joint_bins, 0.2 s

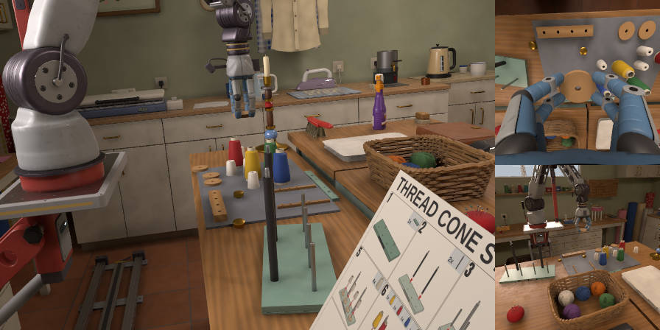R joints -34 26 113 0 41 -56, 629 282 263, 0 1 -100, -1 100 1, 41, tips 18 -27 146, 18 30 146, -18 30 146, -18 -29 146. Torso joints 523. Base. Camera 487 -947 458, 11 96 -27, 99 -14 -8

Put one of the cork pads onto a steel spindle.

149 117 141 126 125 106 53 128 128 128 128 128 128 128 128 128 128 128 128 128 128 128 128
